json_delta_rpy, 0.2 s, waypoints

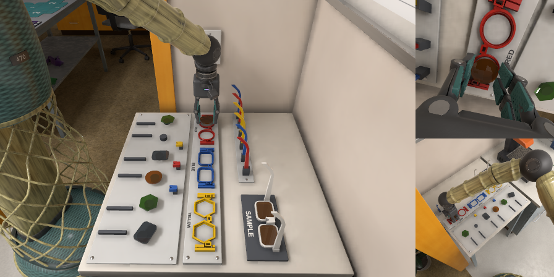R 718 188 40, 0 1 -100, -95 -32 0, 45. Base. Camera 990 -554 592, -26 72 -64, 94 34 0

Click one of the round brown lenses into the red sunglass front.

{"arm": {"position": {"x": 0.5, "y": -0.9, "z": -8.6}, "rotation": {"roll": -0.1, "pitch": 0.0, "yaw": 0.3}, "grip": 0.36}, "base": {"forward": 0.1, "left": 0.0, "turn_left": 0.0}}
